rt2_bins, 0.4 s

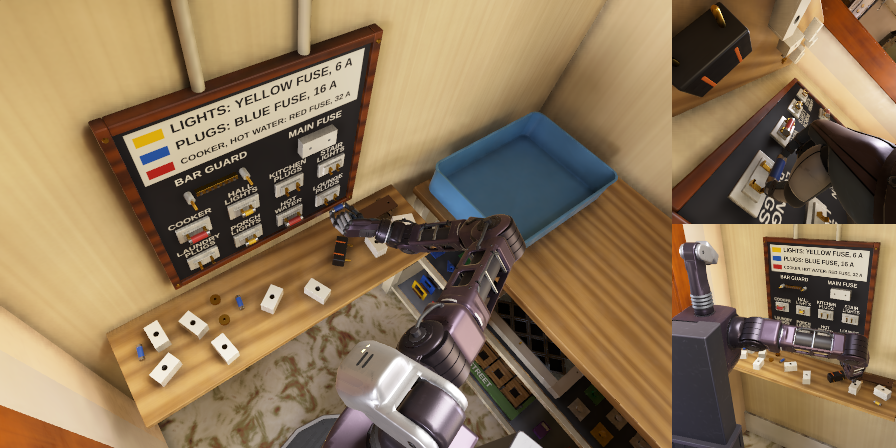R 465 -432 956, 97 -25 -1, 25 97 0, 21, tips 12 16 104, 12 62 105, 6 38 53, -8 36 47, -18 35 43. Base. Camera 95 136 1906, 31 -46 -83, -76 -65 8

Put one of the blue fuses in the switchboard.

0 138 125 127 126 128 127 236 128 128 128 128 128 128 128 128 128 128 128 128 128 128 128 128 128 128
